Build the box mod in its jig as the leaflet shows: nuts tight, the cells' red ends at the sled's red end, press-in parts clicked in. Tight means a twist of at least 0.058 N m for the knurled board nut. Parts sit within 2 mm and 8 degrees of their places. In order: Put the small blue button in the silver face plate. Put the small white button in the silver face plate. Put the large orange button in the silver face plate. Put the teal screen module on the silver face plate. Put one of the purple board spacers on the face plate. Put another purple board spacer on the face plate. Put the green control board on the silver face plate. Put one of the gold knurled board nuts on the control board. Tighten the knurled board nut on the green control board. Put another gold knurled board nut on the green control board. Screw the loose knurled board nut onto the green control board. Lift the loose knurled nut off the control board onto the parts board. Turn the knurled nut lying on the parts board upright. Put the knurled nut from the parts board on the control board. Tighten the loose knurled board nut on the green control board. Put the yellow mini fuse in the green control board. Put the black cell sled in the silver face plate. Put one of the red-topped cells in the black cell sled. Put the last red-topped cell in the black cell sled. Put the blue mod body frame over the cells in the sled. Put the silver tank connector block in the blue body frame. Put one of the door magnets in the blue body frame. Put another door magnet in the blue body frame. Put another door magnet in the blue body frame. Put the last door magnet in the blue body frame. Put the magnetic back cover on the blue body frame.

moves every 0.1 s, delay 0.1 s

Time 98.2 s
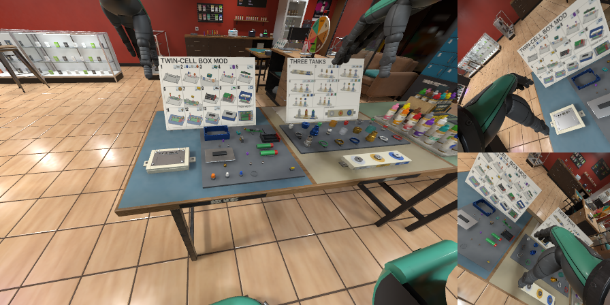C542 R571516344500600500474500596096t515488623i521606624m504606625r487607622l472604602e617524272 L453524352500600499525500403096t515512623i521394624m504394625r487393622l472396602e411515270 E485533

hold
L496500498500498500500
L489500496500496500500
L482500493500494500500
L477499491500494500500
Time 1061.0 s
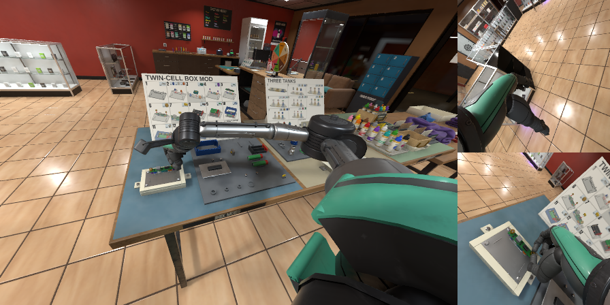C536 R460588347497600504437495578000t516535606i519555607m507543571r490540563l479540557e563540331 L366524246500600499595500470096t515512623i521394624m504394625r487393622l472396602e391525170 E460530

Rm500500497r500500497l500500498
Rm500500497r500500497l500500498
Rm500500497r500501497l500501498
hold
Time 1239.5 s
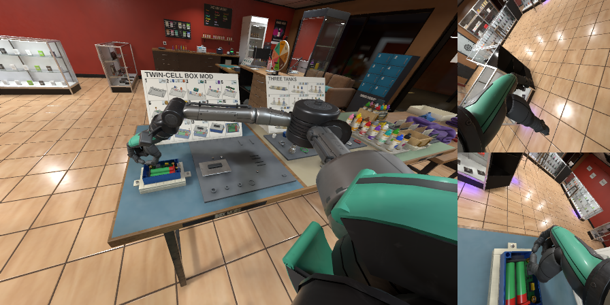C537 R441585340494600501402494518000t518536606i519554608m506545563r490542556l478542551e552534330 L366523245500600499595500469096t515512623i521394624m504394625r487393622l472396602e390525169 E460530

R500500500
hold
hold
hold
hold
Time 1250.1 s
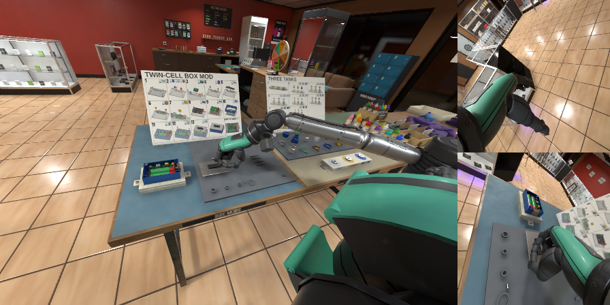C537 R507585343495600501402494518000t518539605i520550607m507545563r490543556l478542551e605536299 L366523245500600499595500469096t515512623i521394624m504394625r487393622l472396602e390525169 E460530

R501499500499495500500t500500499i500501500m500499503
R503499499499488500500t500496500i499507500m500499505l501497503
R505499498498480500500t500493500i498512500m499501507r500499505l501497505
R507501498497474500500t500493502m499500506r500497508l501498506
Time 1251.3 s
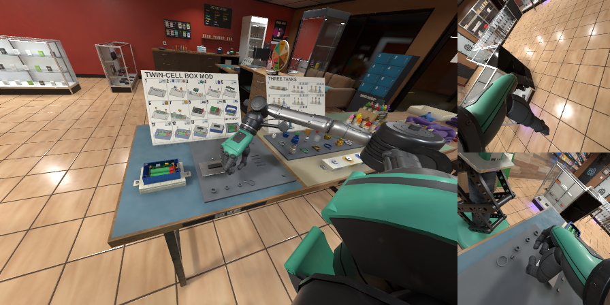C537 R514586340503600491431496428008t518531607i518563608m506543574r490540566l479539560e593536313 L366523245500600499595500469096t515512623i521394624m504394625r487393622l472396602e390525169 E460530

R508503497498469497500
R507504496499469497500e480498514
R507504496499469496500
R508503496500469496500
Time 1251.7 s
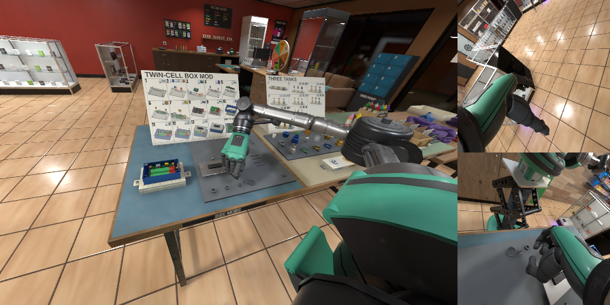C537 R517588339510599492468496405008t518531607i518563608m506543574r490540566l479539560e585537319 L366523245500600499595500469096t515512623i521394624m504394625r487393622l472396602e390525169 E460530

R508505496500470496500
R507505496500470496500
R507504496500472497500
R506504496501475497500
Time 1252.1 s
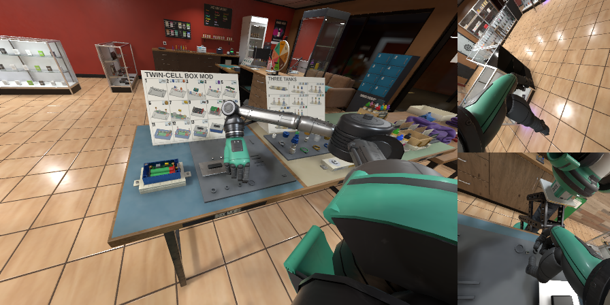C537 R521590337518598498511496401008t518531607i518563608m506543574r490540566l479539560e578537323 L366523245500600499595500469096t515512623i521394624m504394625r487393622l472396602e390525169 E460530

R505504497501481498500e496496502
R504503497500487498500e496493502
R502501499500494499500e498494501
hold
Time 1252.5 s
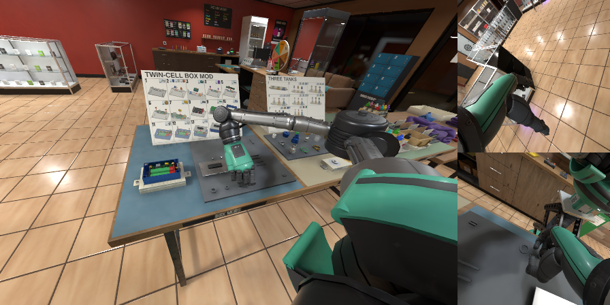C537 R523591336520598504535496406008t518531607i518563608m506543574r490540566l479539560e576536324 L366523245500600499595500469096t515512623i521394624m504394625r487393622l472396602e390525169 E460530

R500500500
R500500500500500500500
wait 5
R500502499500499500500
R500504499500498500500
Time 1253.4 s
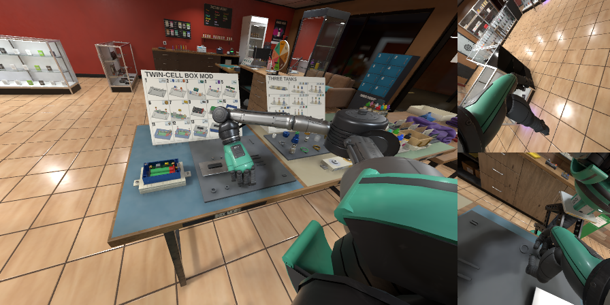C537 R523591336520598504536497407008t518531607i518563608m506543574r490540566l479539560e575535324 L366523245500600499595500469096t515512623i521394624m504394625r487393622l472396602e390525169 E460530

R500505499500497500500
R500505499500497500500
R501505499
R501504499500498500500
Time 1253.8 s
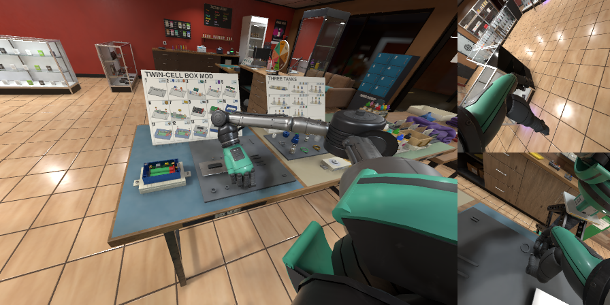C537 R523594336520598505539497408008t518531607i518563608m506543574r490540566l479539560e575536324 L366523245500600499595500469096t515512623i521394624m504394625r487393622l472396602e390525169 E460530

hold
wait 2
R500500500
R500501500
R500502500
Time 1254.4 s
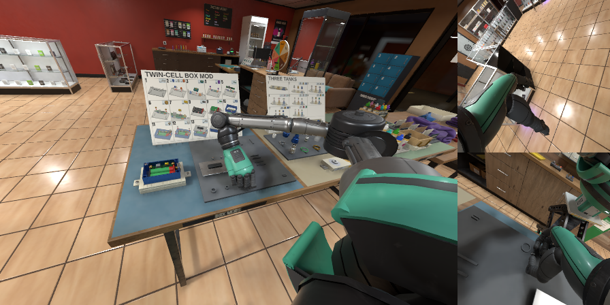C537 R523594336520598505540497409008t518531607i518563608m506543574r490540566l479539560e575536324 L366523245500600499595500469096t515512623i521394624m504394625r487393622l472396602e390525169 E460530

R500503500
hold
R500502500
R500502500
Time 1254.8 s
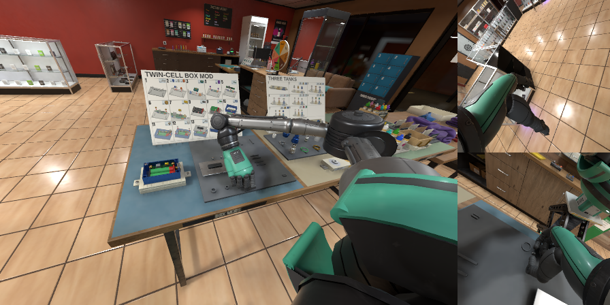C537 R523595336520598505540497409007t518531606i518563608m506543574r490540566l479539560e575536324 L366523245500600499595500469096t515512623i521394624m504394625r487393622l472396602e390525169 E460530

R500500500
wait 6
Rt500501500i500499500
Rt500504499i500497499m500500499r500501499l500501499
R500499500t500506498i501494498m500500497r500500497l501500497
Rt500506498m500500497l501500497
Ri501496498m500500497r500500497l501501497
